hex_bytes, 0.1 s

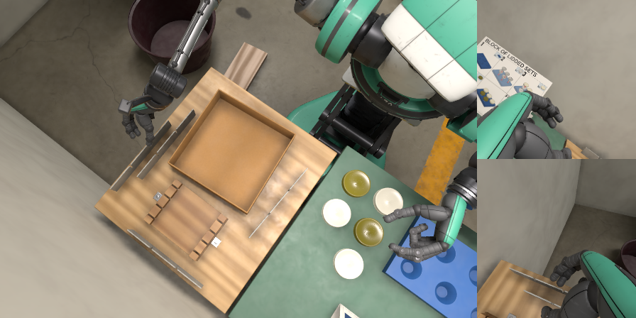R -260 808 252, -8 82 -57, -80 29 53, 38, tips 15 19 125, 23 72 125, 6 71 126, -9 40 66, -21 39 60. L 297 658 6, -93 36 -9, -8 5 100, 38, tips 15 -18 125, 23 -72 125, 6 -71 126, -10 -40 66, -21 -39 60. Base. Camera 990, -1 97 23, 100 1 0

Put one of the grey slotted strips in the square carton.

80E87E88B7C479983DB238008008008007EC8008007EB800800800800800800800800800800800800800B16800800800800814800800800800800800800800800800800800800
